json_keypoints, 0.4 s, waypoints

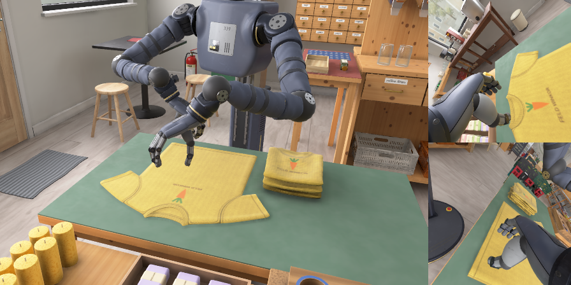R 349 40 67, 0 0 -100, -37 93 0, 61, tips 15 8 125, 21 84 125, 4 84 125, -12 83 122, -27 82 111. L 637 245 136, 16 10 -98, -65 76 -3, 60, tips 15 -10 124, 21 -86 125, 4 -84 125, -12 -85 121, -28 -85 109. Base. Camera 1229 832 583, -72 -55 -43, -62 78 3
{"right": {"points": [348.3, 39.3, 186.8, 363.8, 2.0, 66.7, 333.5, 77.4, 66.8], "thumb": [15.3, 7.6, 124.6], "index": [20.8, 83.8, 125.3], "middle": [4.2, 83.7, 125.2], "ring": [-12.2, 83.0, 121.5], "little": [-26.9, 82.4, 111.0]}, "left": {"points": [618.8, 232.6, 253.6, 611.3, 275.1, 134.6, 663.6, 214.5, 136.7], "thumb": [15.3, -10.0, 124.0], "index": [20.5, -86.1, 125.1], "middle": [4.3, -84.1, 125.2], "ring": [-12.2, -84.9, 121.5], "little": [-27.8, -84.7, 109.0]}, "base": [0.0, 0.0, 0.000]}

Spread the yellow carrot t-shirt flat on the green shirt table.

{"right": {"points": [347.8, 39.0, 178.6, 360.9, 7.7, 58.6, 335.4, 71.1, 58.7], "thumb": [15.3, 14.0, 124.6], "index": [20.8, 76.4, 125.2], "middle": [4.3, 76.6, 125.3], "ring": [-12.2, 76.9, 121.6], "little": [-27.9, 90.4, 109.0]}, "left": {"points": [649.5, 197.3, 207.6, 658.1, 237.4, 90.3, 690.5, 182.0, 91.3], "thumb": [15.4, -21.0, 124.1], "index": [20.5, -77.6, 125.1], "middle": [4.3, -79.1, 125.2], "ring": [-12.2, -76.9, 121.5], "little": [-27.8, -79.7, 108.9]}}
